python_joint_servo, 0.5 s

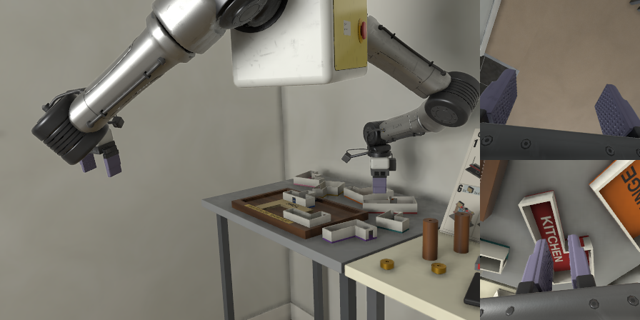R joints -55 9 49 108 -135 73 -56, -43 -541 71, 0 0 -100, 20 -98 0, 22. L joints 54 11 -61 77 56 -91 134, 561 1 232, 0 -16 -99, -98 18 -3, 94. Torso joints 686. Base. Camera -282 861 462, 45 -87 -20, -89 -44 -6
right.servo_j([-0.965, 0.153, 0.849, 1.876, -2.358, 1.281, -0.970])
right.gripper.move(0.022)
left.servo_j([0.937, 0.185, -1.073, 1.337, 0.974, -1.587, 2.332])
left.gripper.move(0.094)
torso.move(0.686)
base.move(0.000, 0.000, 0.000)

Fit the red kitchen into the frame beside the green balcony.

right.servo_j([-0.960, 0.155, 0.833, 1.861, -2.370, 1.263, -0.985])
